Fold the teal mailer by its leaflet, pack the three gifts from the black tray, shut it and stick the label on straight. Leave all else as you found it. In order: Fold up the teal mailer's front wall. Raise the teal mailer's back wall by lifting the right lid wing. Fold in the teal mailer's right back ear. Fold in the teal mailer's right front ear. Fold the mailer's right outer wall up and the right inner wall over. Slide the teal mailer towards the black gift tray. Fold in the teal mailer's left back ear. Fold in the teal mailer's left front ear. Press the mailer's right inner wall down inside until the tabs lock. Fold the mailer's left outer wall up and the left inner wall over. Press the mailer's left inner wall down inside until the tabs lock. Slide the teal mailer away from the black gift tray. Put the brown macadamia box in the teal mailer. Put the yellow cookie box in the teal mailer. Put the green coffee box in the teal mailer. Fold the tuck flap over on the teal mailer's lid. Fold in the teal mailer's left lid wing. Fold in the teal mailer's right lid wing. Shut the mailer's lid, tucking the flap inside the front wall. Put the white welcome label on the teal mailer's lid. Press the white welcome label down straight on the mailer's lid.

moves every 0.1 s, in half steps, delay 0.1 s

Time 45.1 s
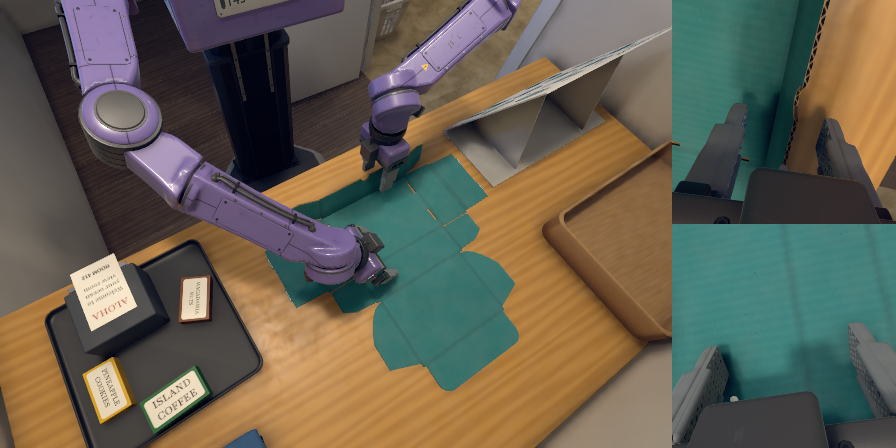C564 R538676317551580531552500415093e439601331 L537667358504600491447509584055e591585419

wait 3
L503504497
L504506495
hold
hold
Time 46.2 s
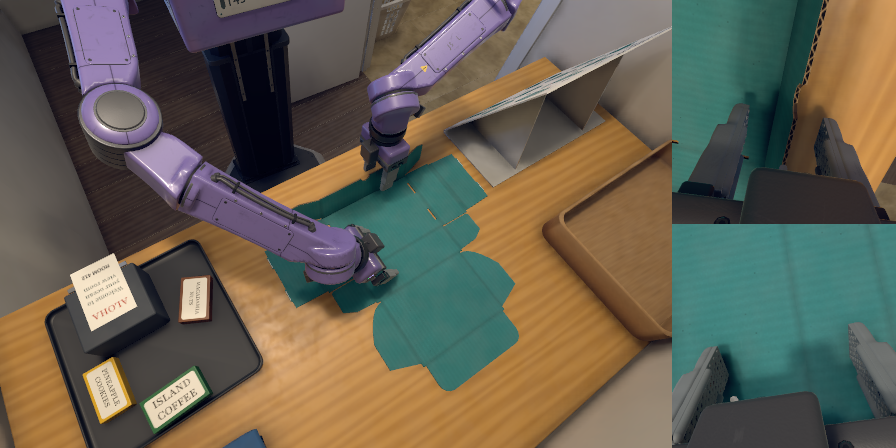C564 R538676317551580531552500415093e439601331 L537668358505600492447509585037e591585418

hold
L502504499500500500500
R498522501
R490500497
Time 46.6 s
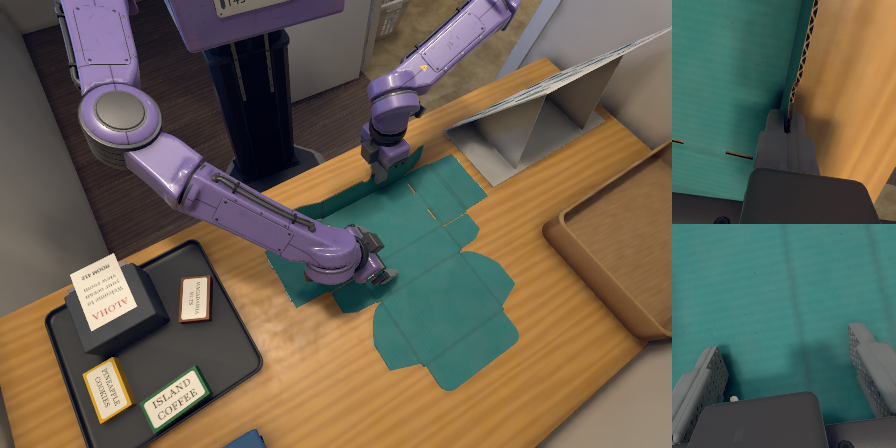C564 R538676317551580531553500415093e439601331 L538668358506599491448511585003e591585418

R480476488501502502500
R467444470516520502500
R461414454533540501500
R458416447549560501500e434478484
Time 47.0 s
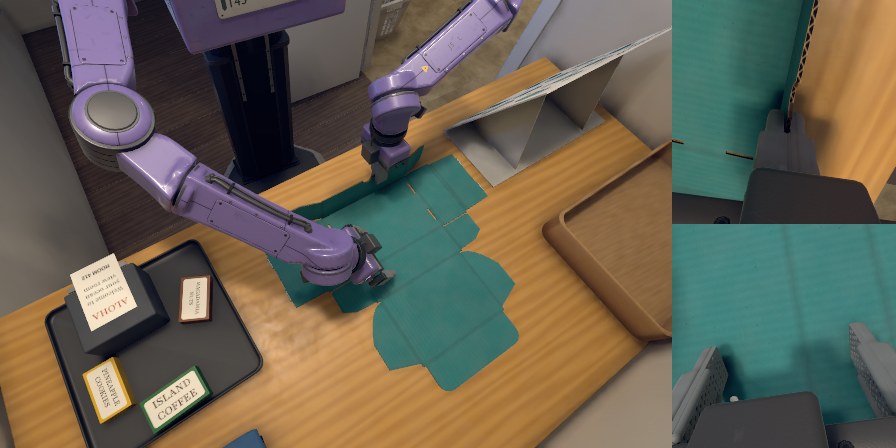C564 R535674315551580532551502414094e436599329 L538668358505599491448510585003e591585419

R463432444560570502500 L500500500
R467452445566576501500 L500486500
R470460444568576500500 L496466501
R472466445568578500500 L475448508500504500500e500474500
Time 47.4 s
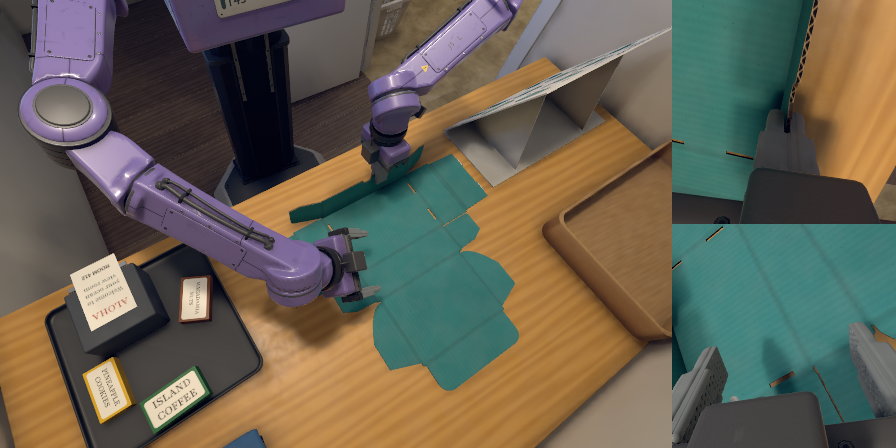C564 R529661306562571534517530406094e426596327 L538667358505599491448510585003e591584419

R472468445568576500500 L450436515500510500500e492472490
R472470445566578501500 L439422517500514500500
R470472442566578501500 L445408512500512500500
R470472442566578501500 L468398504500508500500
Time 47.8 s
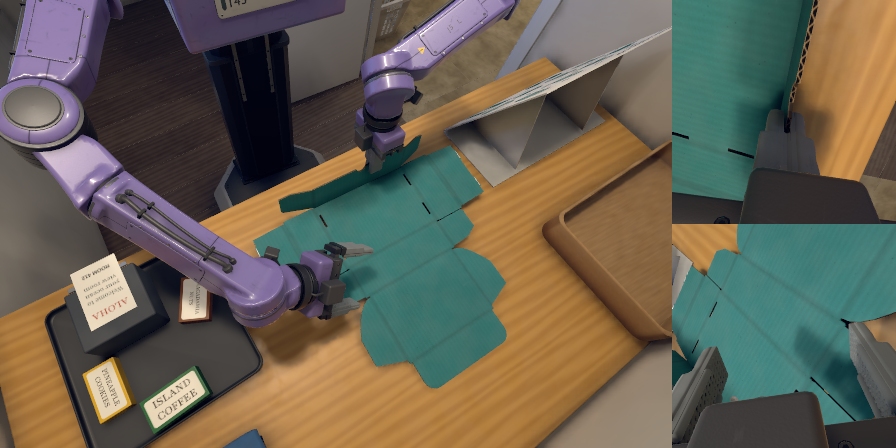C564 R525656297576559528479563425094e418596327 L532658359505599491451510587003e590580417

R470472442568578500500 L485394496e495444505
R470472442568576500500 L498406493e496456507
R472482445564572501500 L502424492
R480522459546552500500 L503454497
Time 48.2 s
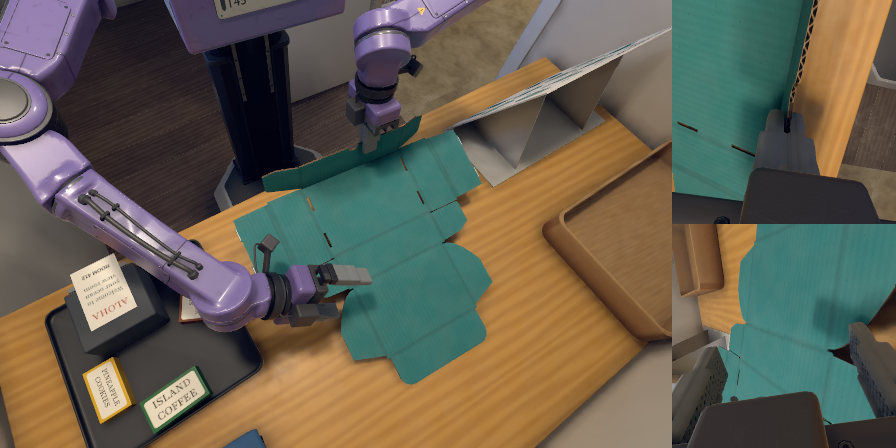C564 R520651288585551513454584470094e410593327 L528641359505599491454511588003e589570417

R492564477525530500500
R514592493
R540588498
R565564503
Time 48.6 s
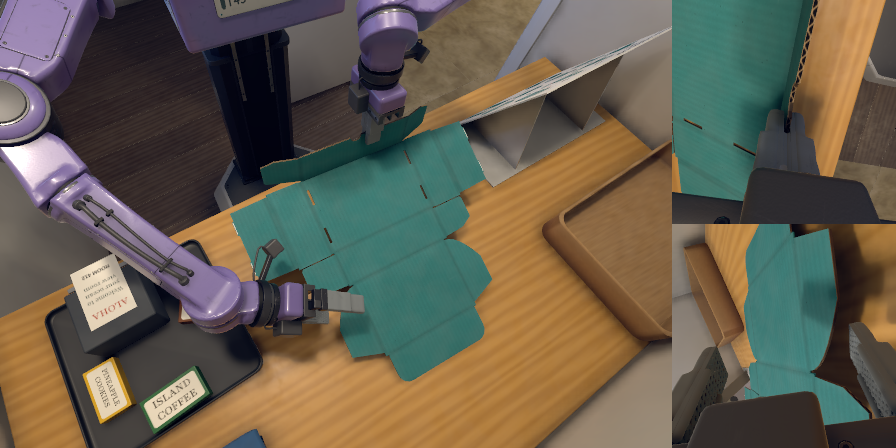C564 R517658283587550504450587498094e410595327 L528635359505599491454510588003e589567418

R584536504 L500504500
R581514506 L501520498
R567504504 L501542498
R542502499 L503572497e501540488
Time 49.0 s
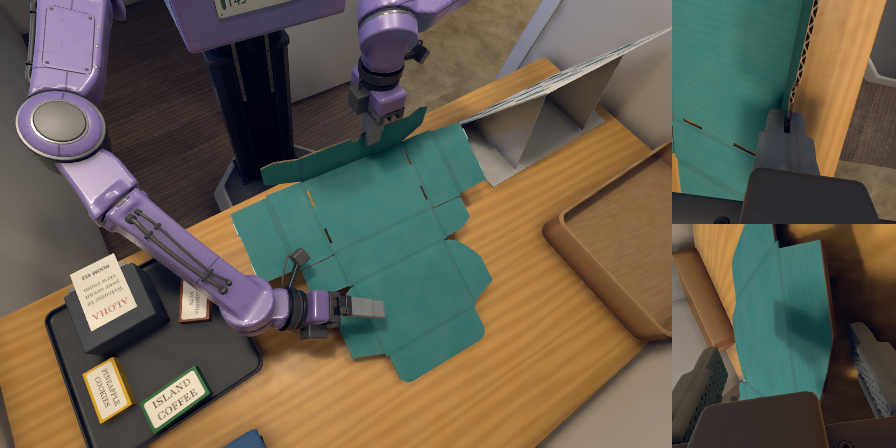C564 R529666283587550504450587498094e423602328 L528636359505599491454510588003e589568418

R522502494 L502596494e500554484
R511500489 L502610494e497564481
R509500488 L501614496e496564482
R509500484 L502602499e495560486
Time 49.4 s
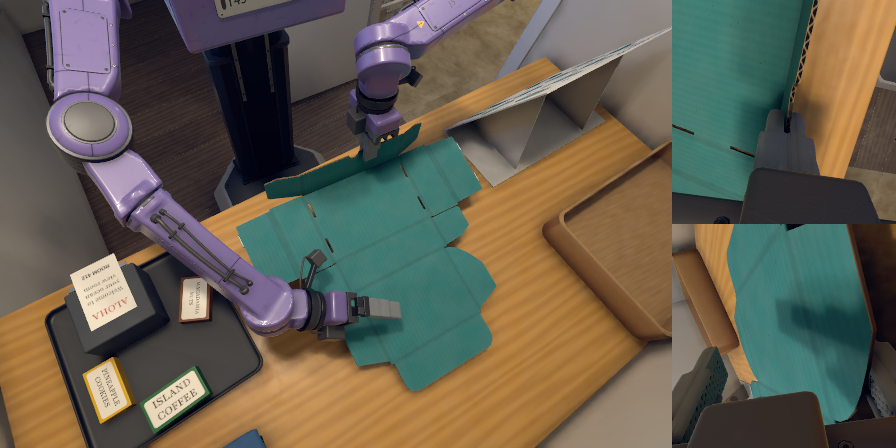C564 R535666282587550504450587498094e429603329 L529650358505599491454510588003e589575416

R511500484 L502586501
R509498484 L502564501
R508498488 L500546500
L500526500
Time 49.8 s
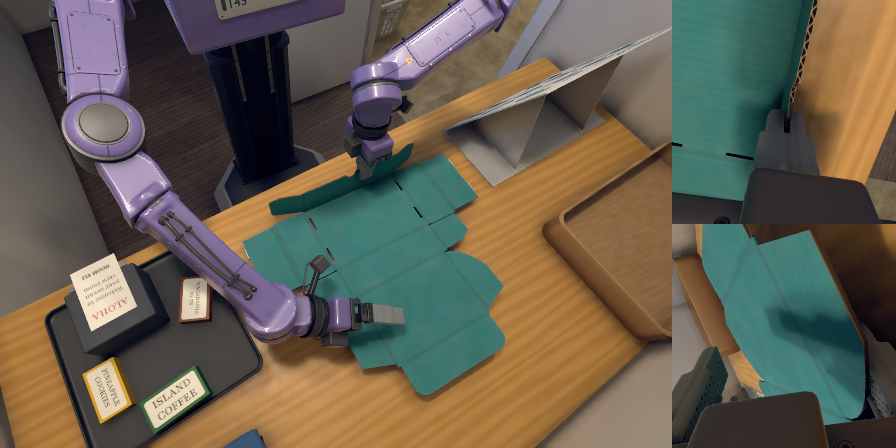C564 R536667280587550504450587498094e432604330 L529665357505599490453511588003e588584414

L500512500504502501540
L505508495512504509540
L511512489519502520540
L512520487514502526540
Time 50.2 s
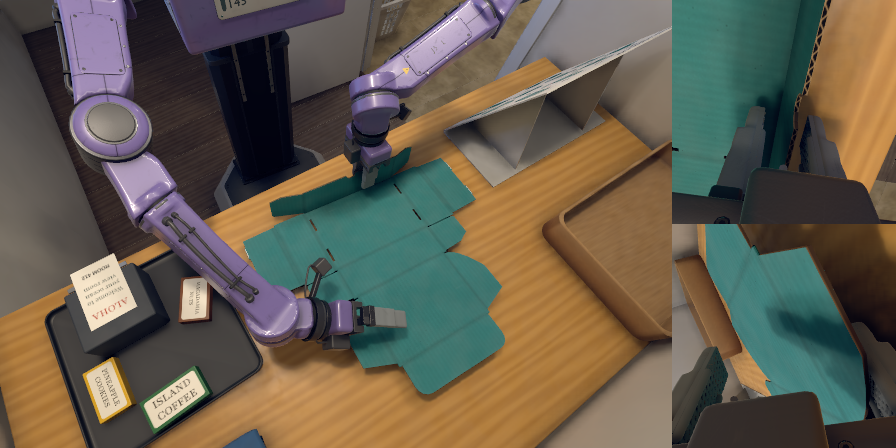C564 R537666279587550504450587498094e434605330 L529668357504600492454509588042e587585413

L509530490501500527540
L502540499491500526500
L502540501487500525500e522546548
L499538502490500520500
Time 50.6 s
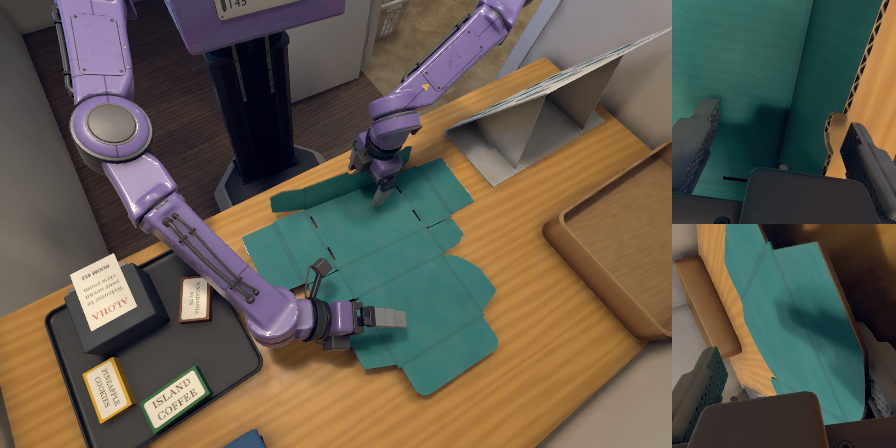C564 R537667279587550504450587498094e434605330 L531673355489599496454498589094e590590417

L500534500
L500530500
L498526499
L498522501
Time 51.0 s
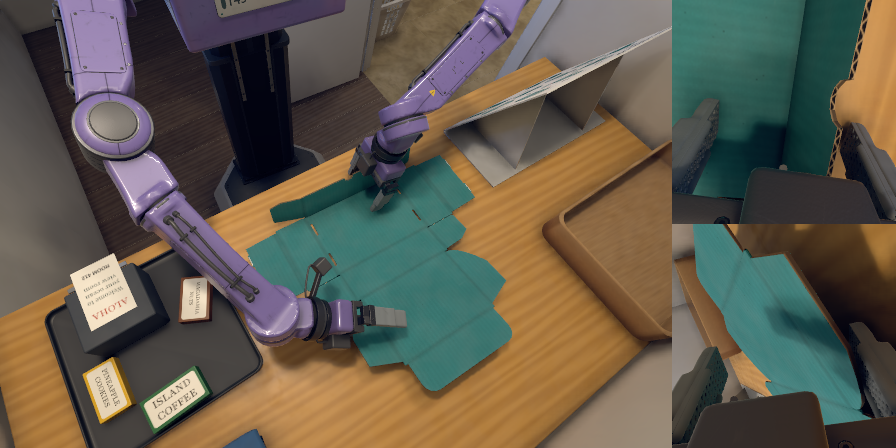C564 R537666279587550504450587498094e435605331 L531677355481598491454499589094e591595421

hold
hold
hold
R514502504493494494500
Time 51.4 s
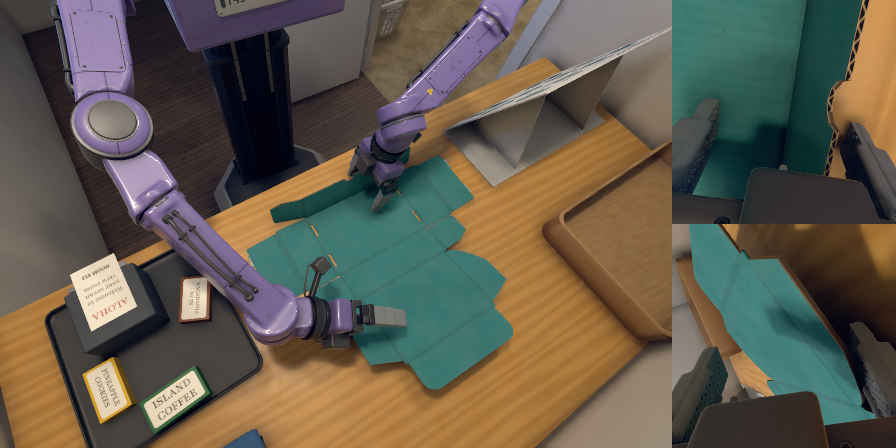C564 R536666279587550503450587498094e435605331 L531678355482598489454501589094e591595421

R523500508487490488500
R519486513475488479500
R507466519467488470497e449528498
R490448522458482466500e424528496
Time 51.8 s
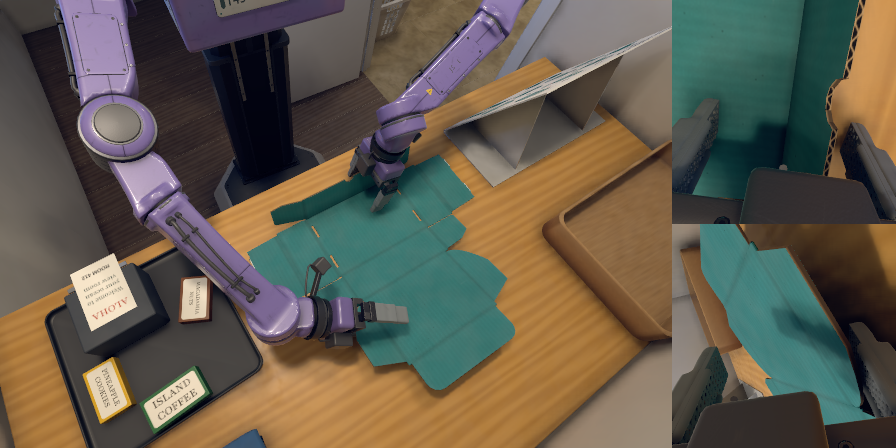C564 R538666280589545504455589490094e435607332 L531678355483598489453502588094e591595421

R475438522452476464482
R466438520445470466500
R461444521438464469482
R456450523433460471500
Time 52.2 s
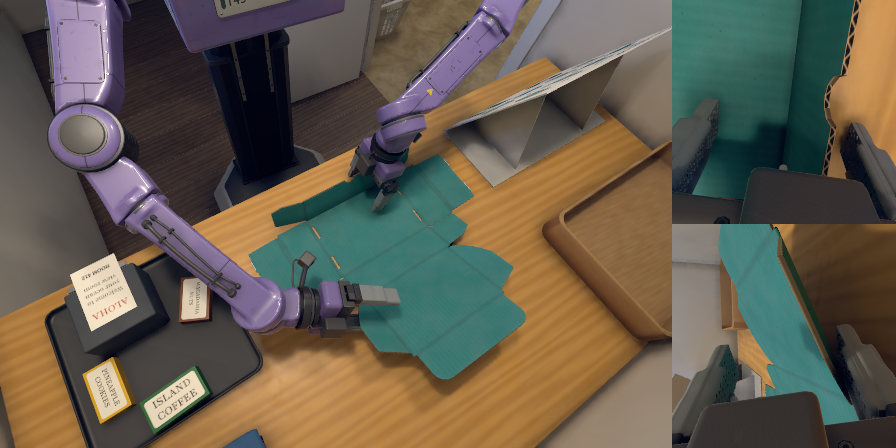C564 R536657284596529506475589463077e423611331 L531678355483598489453502588094e591595421

R453452527431458473483
R448454530428458476500
R449458534427456480483
R447460533426452482500
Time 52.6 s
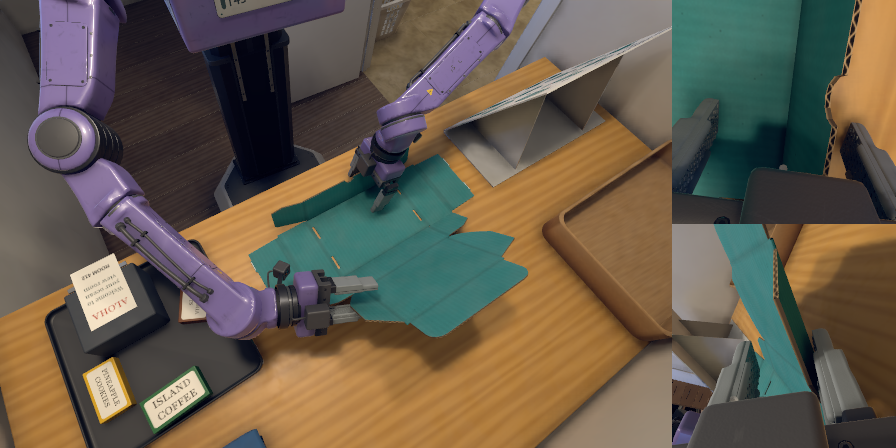C564 R528649288597519518500570428042e416613332 L531678355483598489453502588094e591595421

R446464537428448484500
R444466545431448487500e472484495 L497518503507502504500
R445470551434450490494
R449476550439456496500
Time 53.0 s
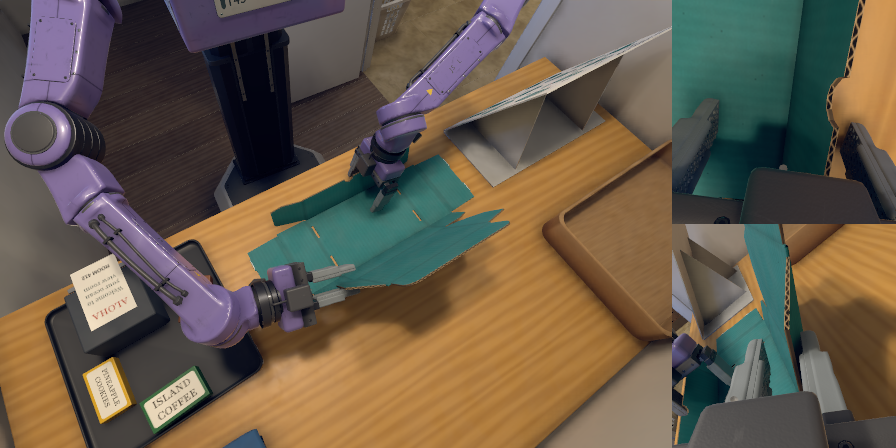C564 R519642295591521536528534410026e411610331 L531678355482598489454502589094e591595421

R457482544445462497500
R470490533457474497500
R481496526470484496480
R491502512485494496500
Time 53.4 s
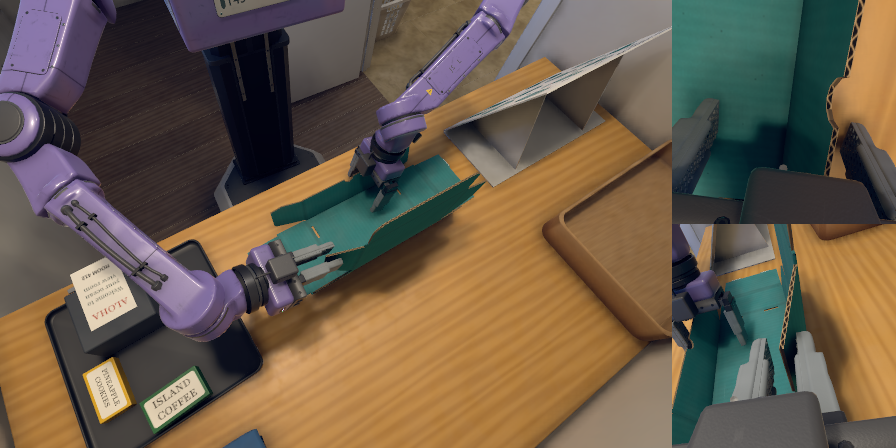C564 R512639303582533546548503412020e404607331 L531678355483598489454502589094e591595421

hold
R502506507507498504500
R499506512514498510500
R491512526516498511500
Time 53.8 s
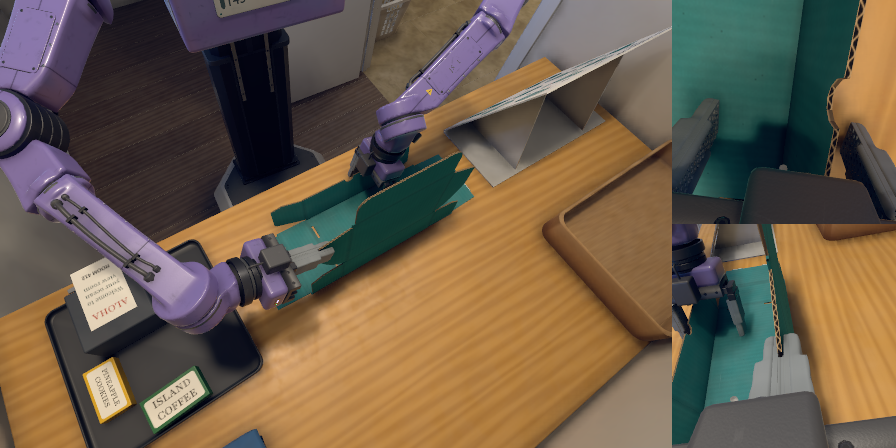C564 R510639304583534545549495413002e401606332 L531678355483598489454502589094e591595421

R485520539
R481530549
R480538551 L497518503
R484546545
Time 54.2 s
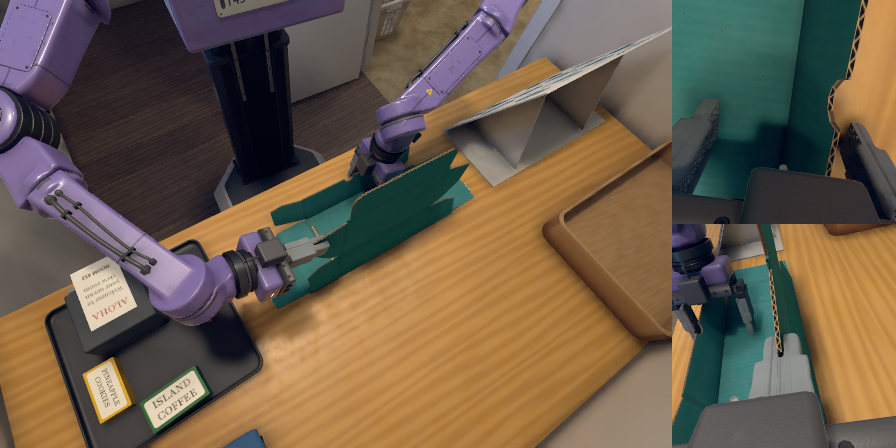C564 R507640308582534545549499413002e397606333 L531678355483598489454502589094e591595421

R487550540
R492550531
R495550528e497522510
R496552522
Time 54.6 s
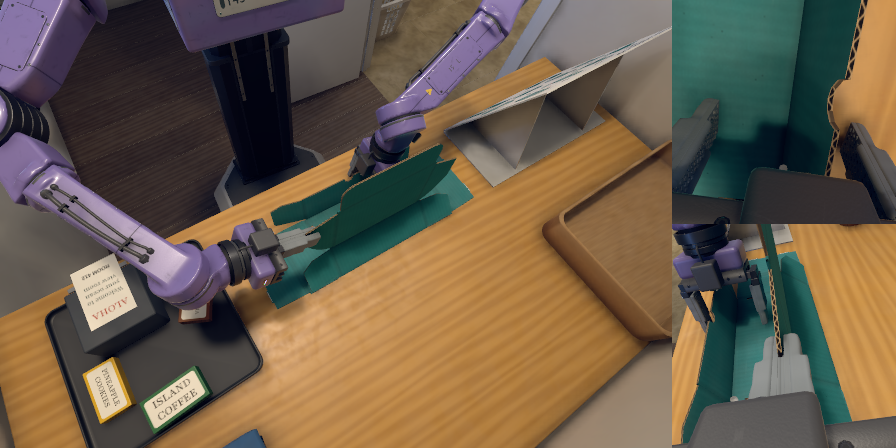C564 R504644313582534545549499413002e392607335 L531678355483598489454502589094e591595421

R499554518
R502550515
R503548513
hold
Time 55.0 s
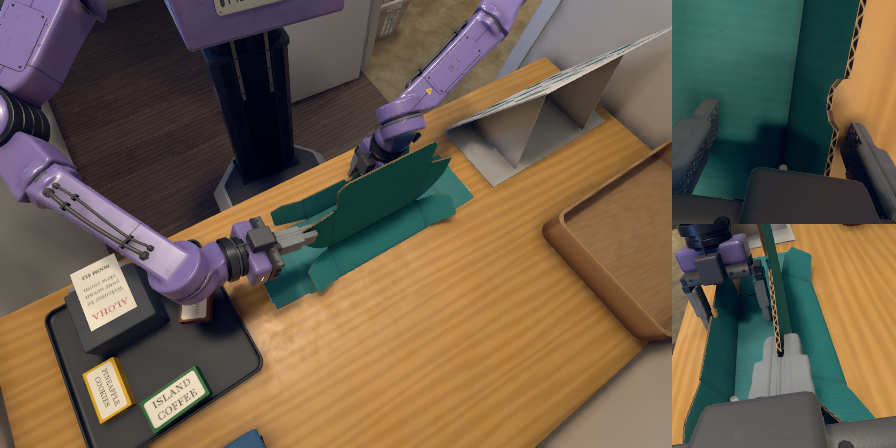C564 R503647315583532545549498413003e391609336 L531678355483598489454502589094e591595421

hold
hold
hold
hold
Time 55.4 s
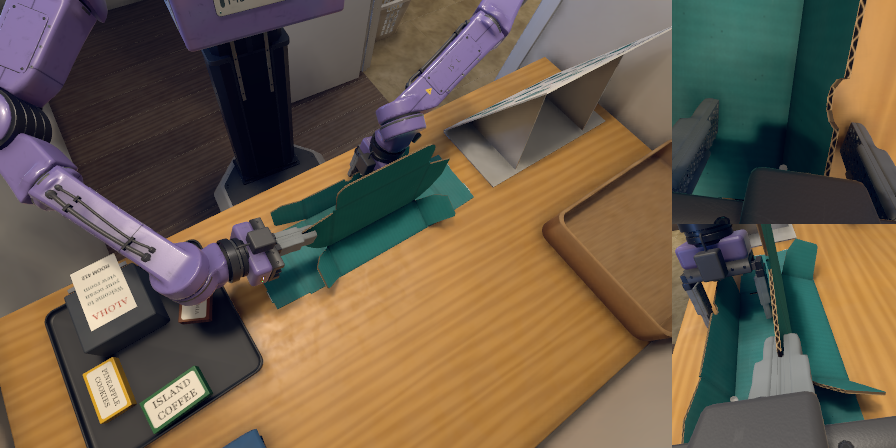C564 R503649315583532546549499413002e391610336 L531678355483598489454502589094e591595421

R507518506
R510502501
R514482493
R522462479
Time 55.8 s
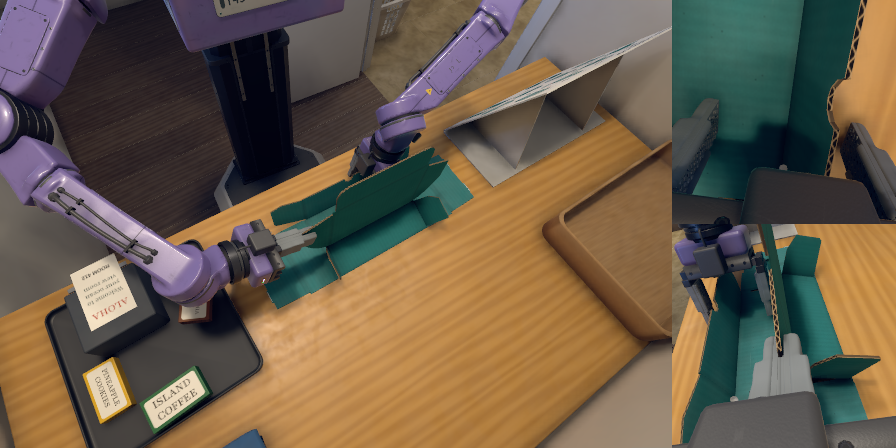C564 R503650315582532547549500413002e392610336 L531678355483598489454502589094e591595421

R530450465
R541452449511498511500
R549462433521498516500
R554480422533500523500
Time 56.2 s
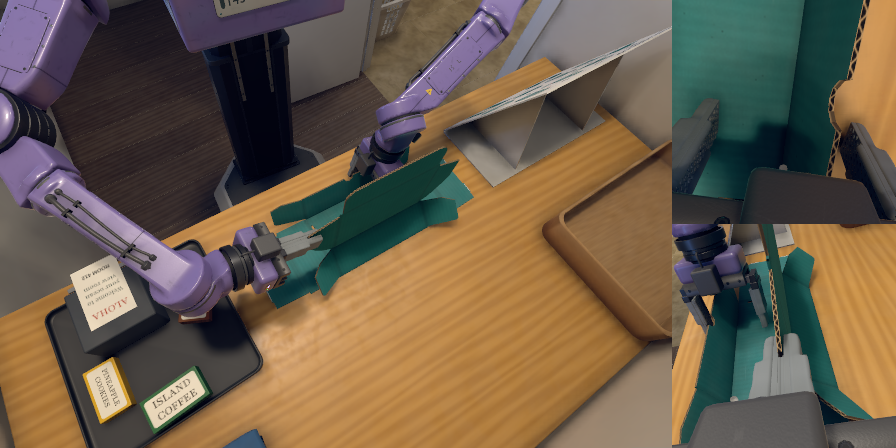C564 R506642310581533548550503413002e396607333 L531678355483598489454502589094e591595421

R556494418542500528500
R547502432542500528500
R535508454533502523528
R517502484521502516500
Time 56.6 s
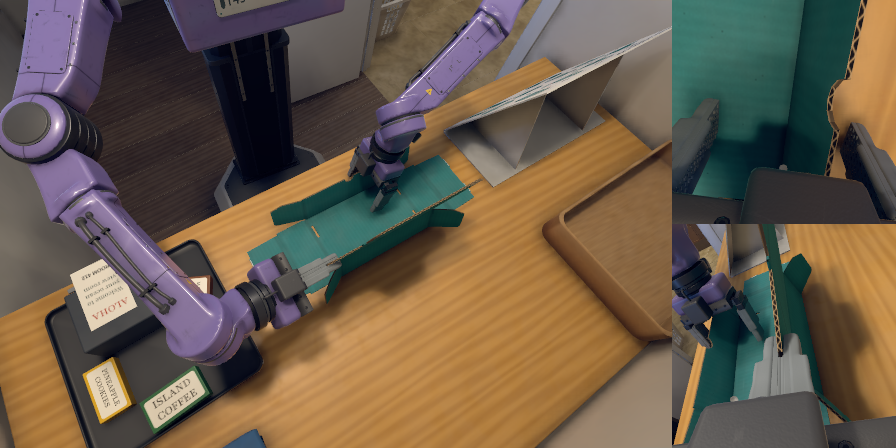C564 R513639298576532556549527417002e417605329 L531678355483598489454502589094e591595421

R496496505
R471488500
R453490483498500499500
R445506458480494497500
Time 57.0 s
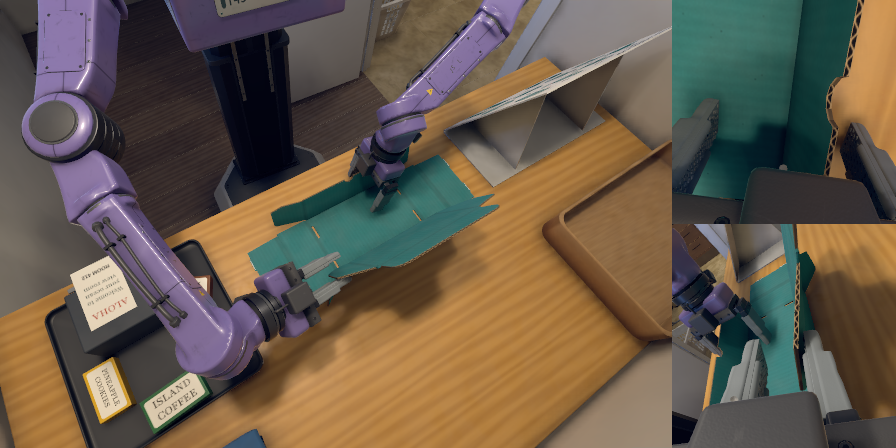C564 R514639297575532558547537420030e421604329 L531678355483598489454502589094e591595421

R447530444460486495500
R464558441438478493500
R486580446424472492500
R507592452415470491500e550510507
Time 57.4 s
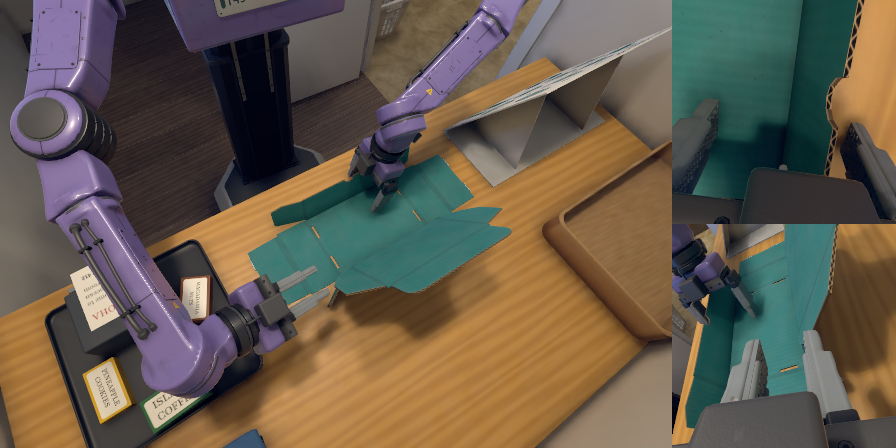C564 R505642290572540556552521417030e422602328 L531678355483598489454502589094e591595421

R520602458413468493470
R539612469418468498500
R556618484426468505500
R563606496444474510500
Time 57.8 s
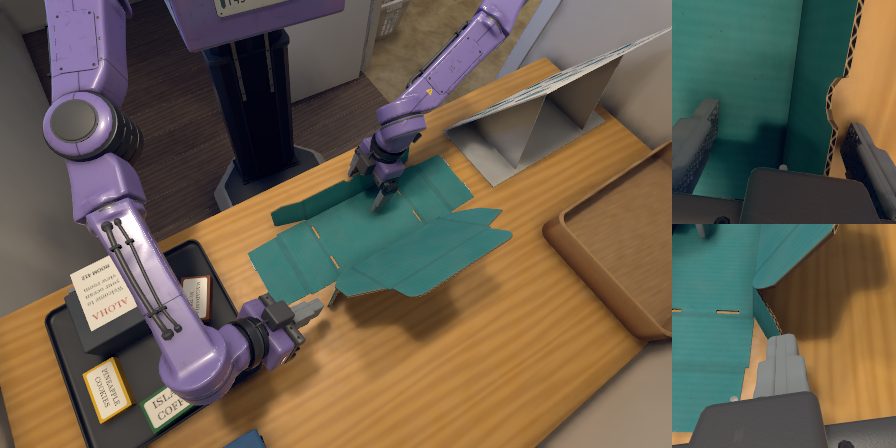C564 R507657283566561544566481427000e430604330 L531678355483598489454502589094e591595421

R559584506459482512500
R540552505477490508500
R522528502
hold
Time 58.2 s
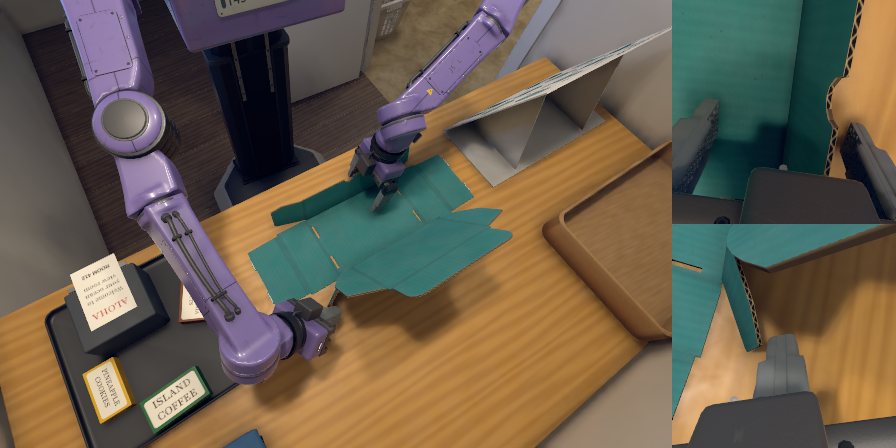C564 R516671284557574534576468443000e442606333 L531678355483598489454502589094e591595421

hold
hold
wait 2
R507506504
R515510512500498500500
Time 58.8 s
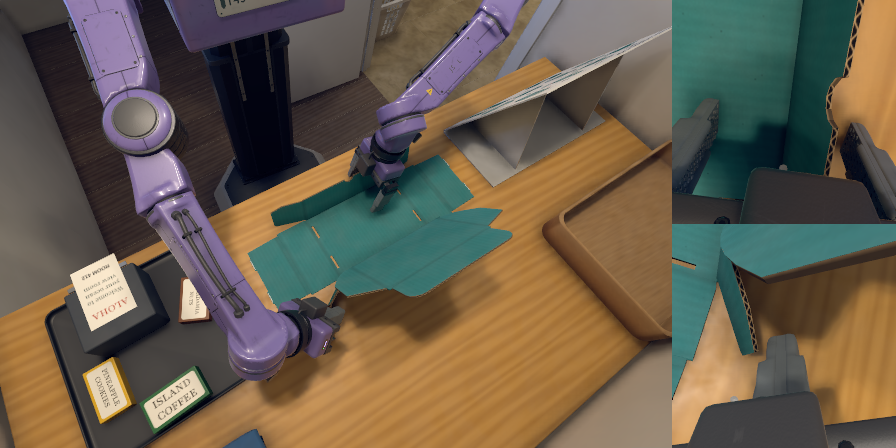C564 R516672284557575533576467444000e444606334 L531678355483598489454502589094e591595421

R524518525500496500500
R527520532501498502500
R503516528510510509500
R471508517517526515500
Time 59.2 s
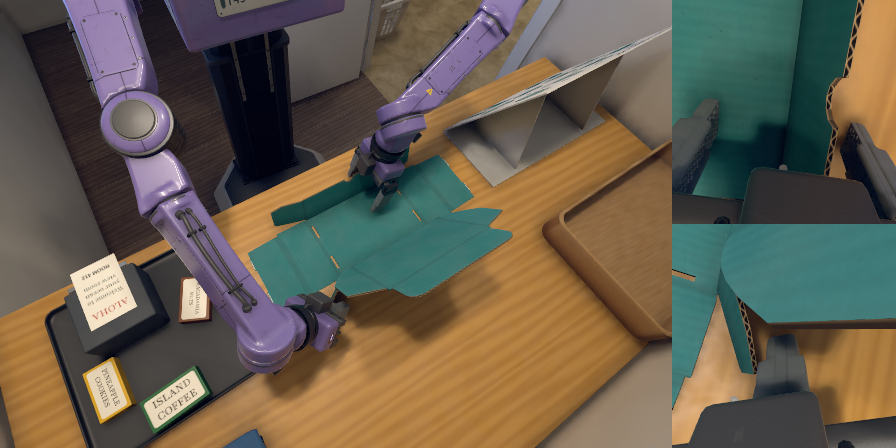C564 R519674288556576534577467445000e443607334 L531678355483598489454502589094e591595421

R446498516521546520500e371486465
R435494526523558521500e351472468
R438492539519562520500e350464480
R447490558507552514500e361456491
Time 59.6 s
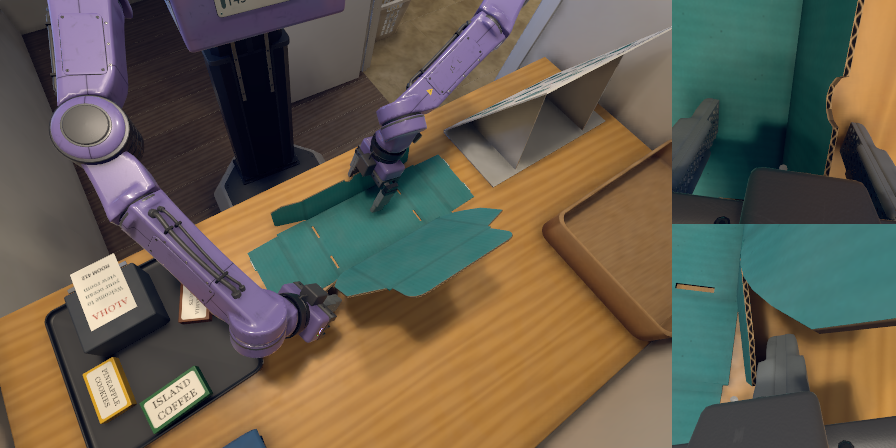C564 R513674291555578530566480428000e426605329 L531678355483598489454502589094e591595421

R461488574492536508500
R482488588482522504500
R506488593477512502500
R534492590477508502500
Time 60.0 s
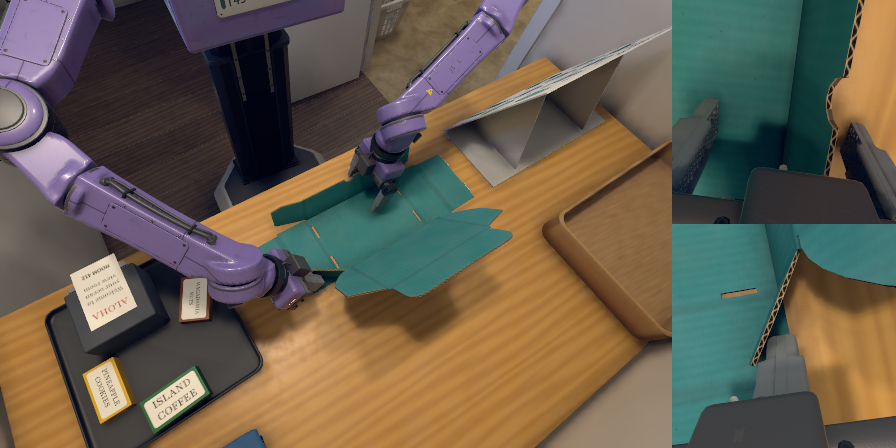C564 R506672301556582514547483414000e405597328 L531678355483598489454502589094e591595421

R554494577477506502500e527466491
R571500559480504505500
R579502536485504508500
R579506513491502510500
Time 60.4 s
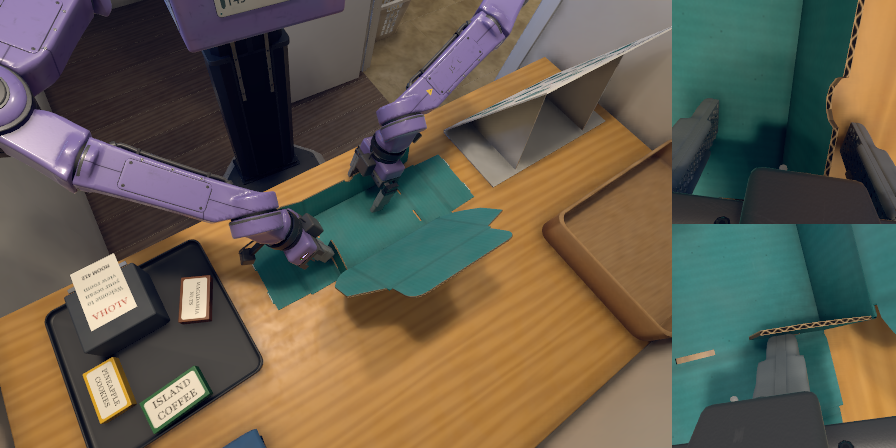C564 R512671315555584501544472415000e407591327 L531678355483598489454502589094e591595421

R569508496
R551508487
R535506487
R518504488
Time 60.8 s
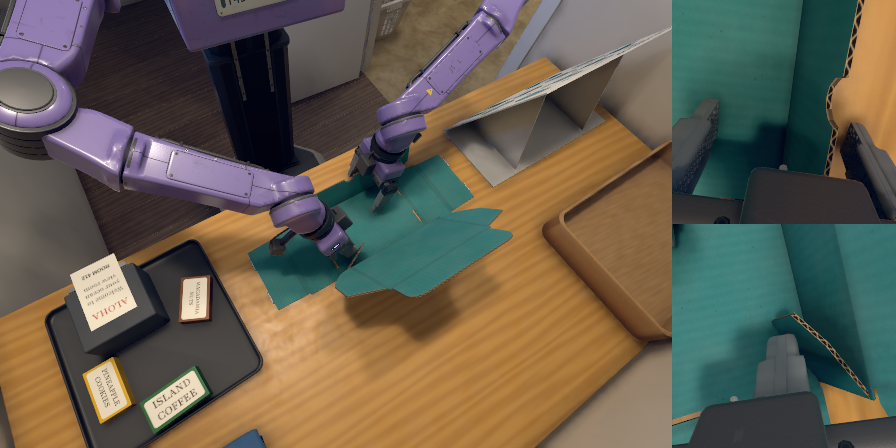C564 R524672316551586497544470415000e420590326 L531678355483598489454502589094e591595421

R504502495
R476498506e467498499
R447496511501500496500
R423496502506498493500
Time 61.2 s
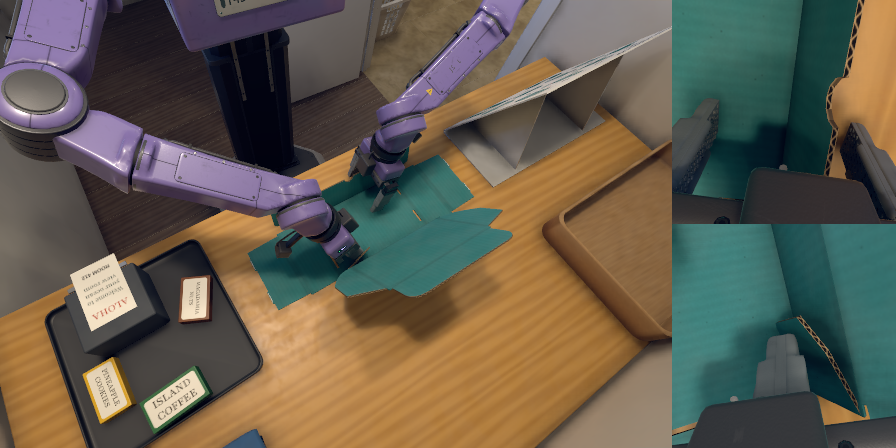C564 R525672315551586497544470415000e421590326 L531678355483598489454502589094e591595421

R404496488512496493500
R383496489522494504500e396498515
R361494502528492518500e399492520
R348492519532490527500e402484525
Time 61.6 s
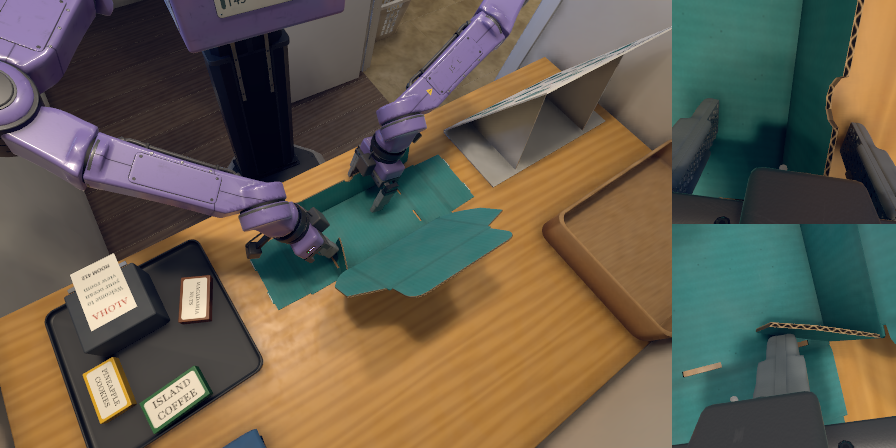C564 R510671315553585502545473415000e406590327 L531678355483598489454502589094e591595421

R347492535531490531500e405482530
R364496565526492526500
R389502594518494517500
R424508618
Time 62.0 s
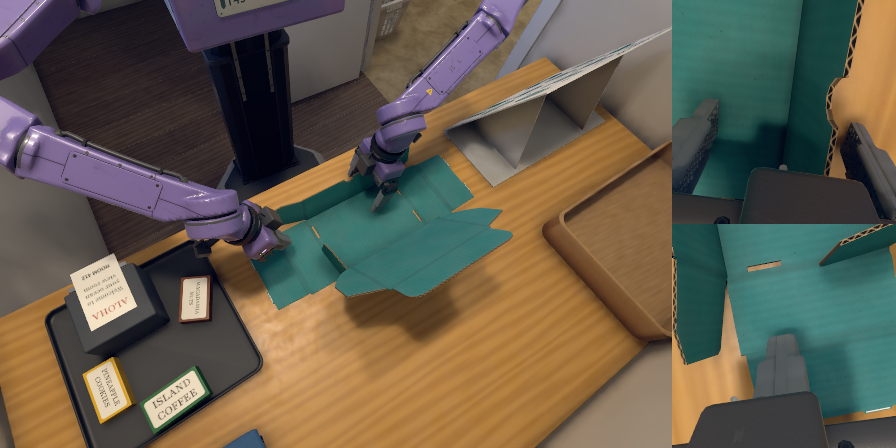C564 R486669320540590517551494414000e390587332 L531678355483598489454502589094e591595421

R465516627505498505500
R526526609e522508489
R571530573e567514466
R569524514e567518468
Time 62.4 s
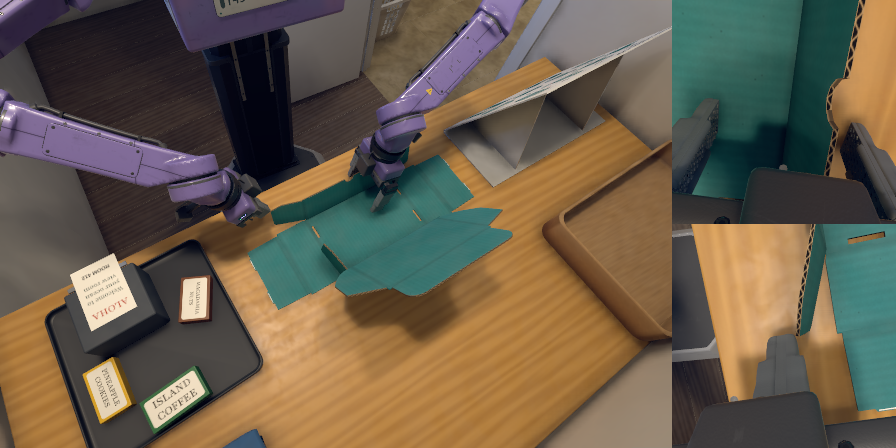C564 R478671339537591521552499415000e382586336 L531678355483598489454502589094e591595421

R538510459
R515498423
R515494415
R532492422
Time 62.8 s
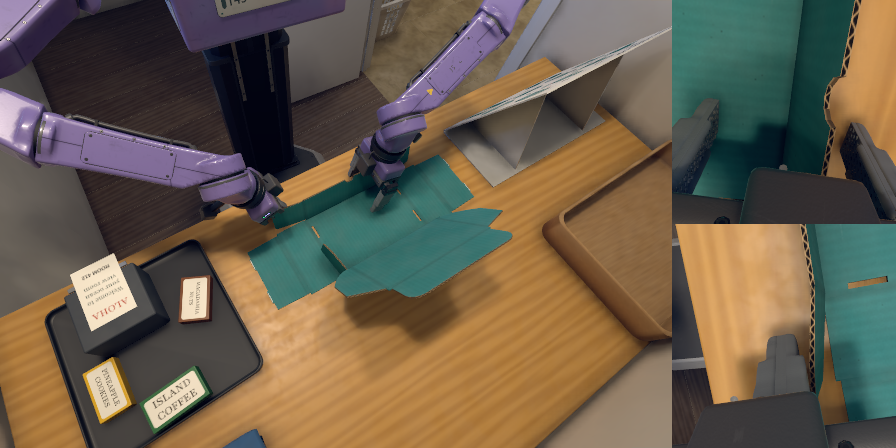C564 R486674338536591522552500415000e391588331 L531678355483598489454502589094e591595421

R547494432
R566494449504500501500
R577494467507498504500e582510479
R584496488511498507500e588514482
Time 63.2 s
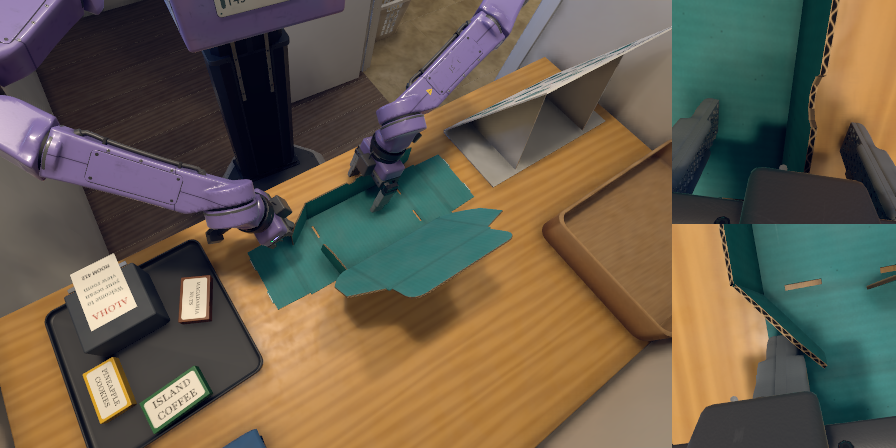C564 R492672327536591522553500415000e398588329 L531678355483598489454502589094e591595421

R582498510512496508500e589516487
R575500531514496508500
R564502548514496508500
R546506558
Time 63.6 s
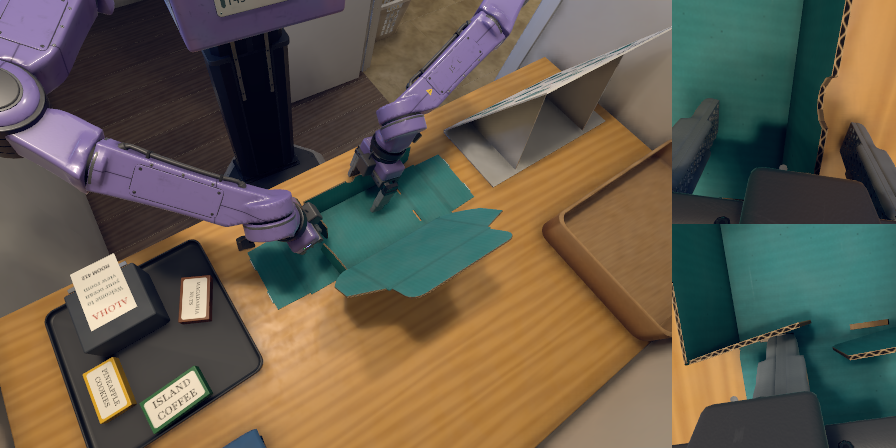C564 R505671327531590529554508416000e412590326 L531678355483598489454502589094e591595421

R531506560
R515506550
R505504535
R502504517
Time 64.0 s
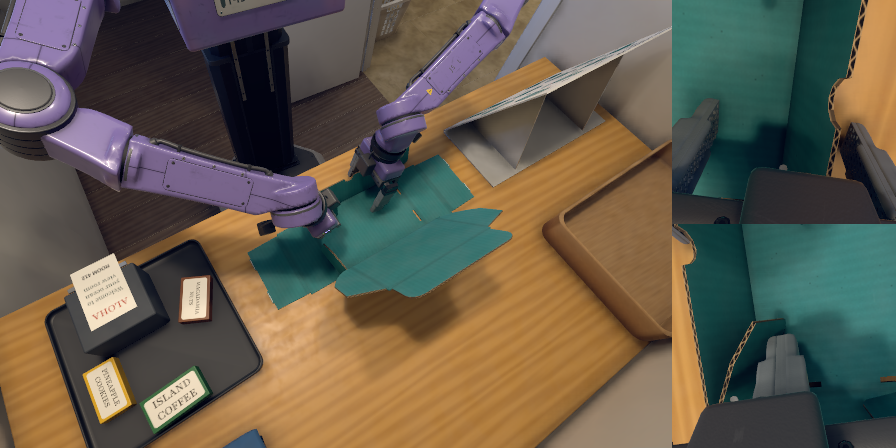C564 R511672337529590533555513417000e419590326 L531678355483598489454502589094e591595421

R500502500502500501500
R498500470
R489498441500500500500
R467498423493502496500e465504501
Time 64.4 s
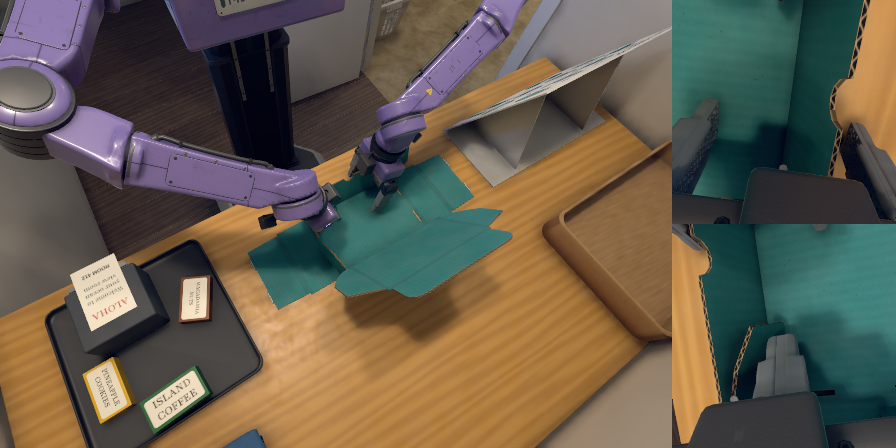C564 R511672338529590533555513417000e419589326 L531678355483598489454502589094e591595421

R443496418489510495500e435496503
R418490420492536506500e415478506
R405482424497562518500e419458507
R406482427502584530500e435450509
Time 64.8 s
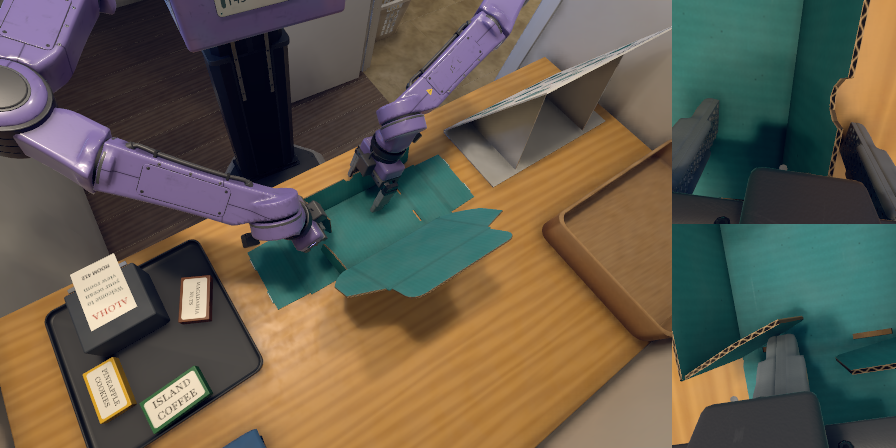C564 R504671326532591528550509414000e411589326 L531678355483598489454502589094e591595421

R411490430503592534500
R425498434503596534500
R434508437501596534500
R444514439501596534500e510464501
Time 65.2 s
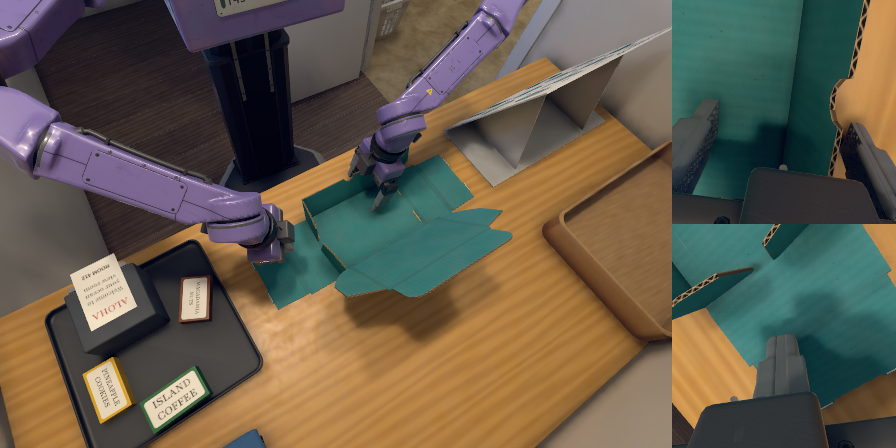C564 R489669315526595514502514401000e402581328 L531678355483598489454502589094e591595421

R450520441499596533500e521474498
R453524444499596533500
R456524447498594531500
R463520455499580527500
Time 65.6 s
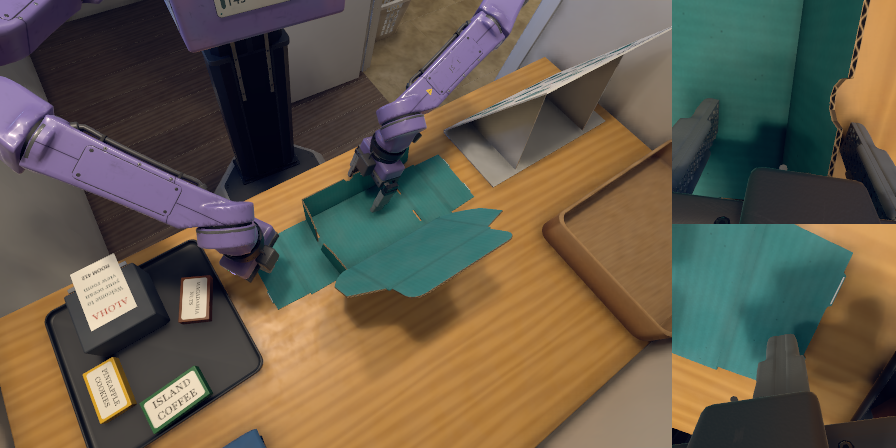C564 R480671306513599504448510415000e404576328 L531678355483598489454502589094e591595421

R473514464499562520500
R483510477499538512500
hold
hold
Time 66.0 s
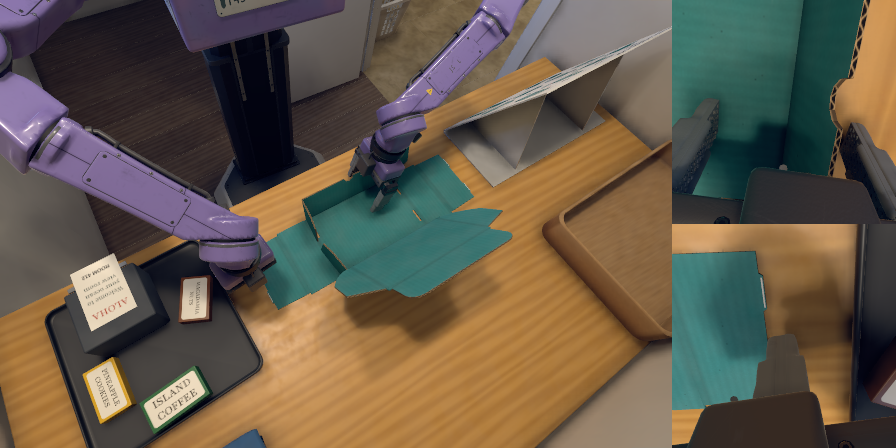C564 R474674300501600500419501441000e410573327 L531678355483598489454502589094e591595421

hold
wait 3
R503504497
R504504495
hold
